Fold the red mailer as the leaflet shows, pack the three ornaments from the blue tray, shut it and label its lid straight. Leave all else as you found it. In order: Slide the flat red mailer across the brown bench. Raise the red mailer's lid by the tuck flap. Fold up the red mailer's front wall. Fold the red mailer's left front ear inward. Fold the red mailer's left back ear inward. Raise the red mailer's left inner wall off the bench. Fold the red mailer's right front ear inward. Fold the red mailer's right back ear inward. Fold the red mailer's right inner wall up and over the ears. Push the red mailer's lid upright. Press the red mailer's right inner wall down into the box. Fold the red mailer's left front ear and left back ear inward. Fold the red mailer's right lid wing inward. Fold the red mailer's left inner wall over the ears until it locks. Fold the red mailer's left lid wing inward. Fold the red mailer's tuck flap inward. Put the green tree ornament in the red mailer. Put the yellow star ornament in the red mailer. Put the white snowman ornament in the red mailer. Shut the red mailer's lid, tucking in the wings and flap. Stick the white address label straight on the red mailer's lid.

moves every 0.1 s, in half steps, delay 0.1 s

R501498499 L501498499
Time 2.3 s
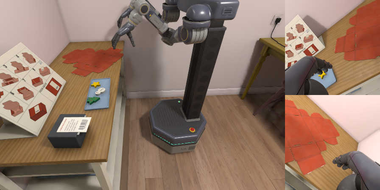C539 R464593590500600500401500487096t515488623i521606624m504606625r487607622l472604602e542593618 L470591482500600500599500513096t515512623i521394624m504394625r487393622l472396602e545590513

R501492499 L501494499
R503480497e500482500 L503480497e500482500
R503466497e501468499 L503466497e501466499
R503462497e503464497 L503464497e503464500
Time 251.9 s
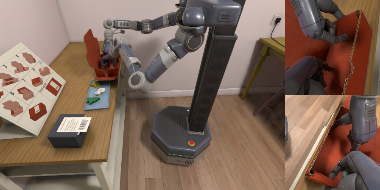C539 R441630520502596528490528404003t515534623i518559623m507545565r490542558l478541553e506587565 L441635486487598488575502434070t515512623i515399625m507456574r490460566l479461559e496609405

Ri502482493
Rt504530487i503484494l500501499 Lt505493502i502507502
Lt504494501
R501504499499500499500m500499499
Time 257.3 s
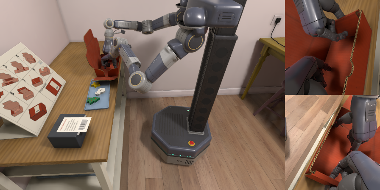C539 R441631520500597524491524403000t516535623i517555622m507546559r490544556l478542551e507589565 L441635485488598487575501434069t515512622i516399625m507456574r490460566l479461559e496608406

hold
hold
Li501510502
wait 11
R501540518t502521492i502491496
R502544520t503527489i503486494
R502546520t503528488i502485493
R501548521
hold
hold
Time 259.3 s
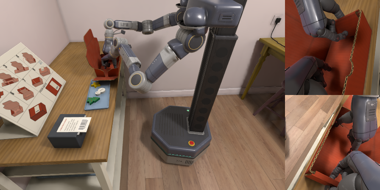C539 R441631520500597524491524403000t516535623i517554621m507545558r490544556l478542551e507589565 L442635485488598487575501434068t515511622i516399625m507456574r490460566l479461559e496608406

hold
R502546523499504496500
Li500509502
hold
hold
hold
Li501509502
hold
hold
hold
hold
hold
hold
hold
hold
hold
hold
hold
hold
hold
Li502509502
hold
hold
hold
Li501509502
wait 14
Li500509502
hold
hold
hold
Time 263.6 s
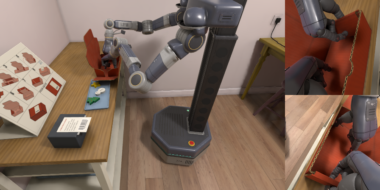C539 R441631520500597525490525404000t516535623i517554621m507545558r490544556l478542551e507589565 L442635485487598488575501434068t515511622i516400625m507456574r490460566l479461559e496608406

Li501509502
hold
hold
hold
hold
hold
hold
hold
hold
hold
hold
hold
hold
hold
hold
Li502509502
hold
hold
Li501509502
hold
hold
hold
hold
hold
hold
hold
hold
hold
hold
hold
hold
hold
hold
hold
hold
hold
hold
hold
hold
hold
Li500509502
hold
hold
hold
Li501509502
hold
hold
hold
hold
hold
hold
hold
hold
hold
hold
hold
hold
hold
Li502509502
hold
hold
Li501509502
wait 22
Li500509502
hold
hold
hold
hold
hold
Li501508502
hold
hold
hold
Li501507501
hold
hold
hold
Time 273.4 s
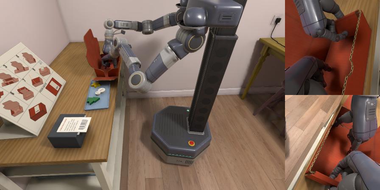C539 R441631520500597525490525404000t516535623i517554621m507545558r490544556l478542551e507589565 L442635485487598487575501434068t515511622i516400625m507456574r490460566l479461559e496608406

hold
Li502508502
Li502509502
hold
Li501509502
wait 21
Li500509502
hold
hold
hold
Li501509502
hold
hold
hold
hold
hold
hold
hold
hold
hold
hold
hold
Li502509502
hold
Lt500501501i500494499
hold
hold
Lt501501500
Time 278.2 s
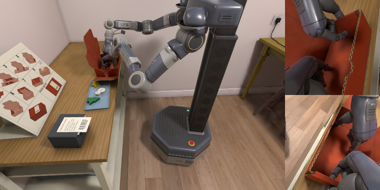C539 R441631520500597525490525404000t516535623i517554621m507545558r490544556l478542551e507589565 L442635485488598487575501434069t514511623i515398625m507456574r490460566l479461559e496608406

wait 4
Lt502502500i501495499
Lt502500500i501500500
R502544520t502524490i501490496 L499504499t502491501i501510501
R502542520t502521492i501493497 L499482499t501486501i500508501
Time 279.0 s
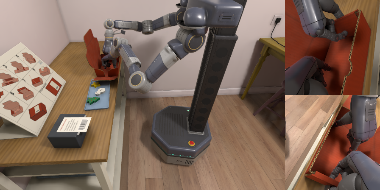C539 R441631520500597525490525404000t516535623i517554621m507545558r490544556l478542551e507589565 L442635485488598487575501434068t514510624i515397624m507456574r490460566l479461559e496608406

R502538517499502496500t502519493i501494498 L497460500501496499500i500507501
R503532514t502518494i501495499 L496442501503492500500i500505500e476472504
R501528510t502517494i501495499e503504503 L497438497504482499500t500505499i500505500
R501522507i501496499 L497438491506472497500t500505500i500500499
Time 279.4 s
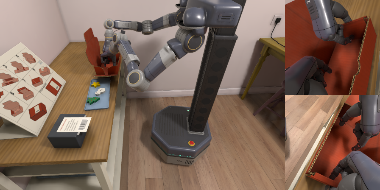C539 R441631521501597524490524403001t515535623i517555621m507546560r490544556l478542551e507589566 L442626485489599488578501438050t515497625i515408626m507456574r490460566l479461559e491604407

R503520506t502516495 L496446484506468497500t501497500i500502500
R503520506 L496458479506466497500t501487500i501508501m500500498r500500498l500500499
Rt502515495i500497500 L496474467509464497500t500501499i500501500m500500499r500500499l500501500
L497488459509464497500t500502500m500500501r500500501
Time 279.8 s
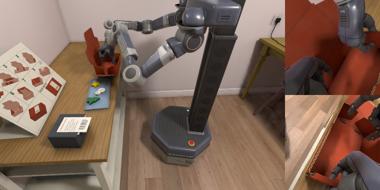C539 R441631521501597524490524403001t515535623i517555621m507546560r490544556l478542551e508588566 L441615481494599491592502460043t515493625i516413626m507456573r490460565l479461559e489601408

L497496453507464496500l500500501
L495500452507466496500
L497502453509466497500e510508482
L497502453506466497500
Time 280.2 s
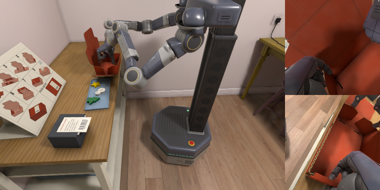C539 R441631521501597524490524403001t515535623i517555622m507546560r490544556l478542551e508588566 L440613470498600497599501486049t515497625i515409625m507456574r490460566l478461560e492603405

L498512455503474497500
L499528459503486497500
L501542475501494499500
L500548489
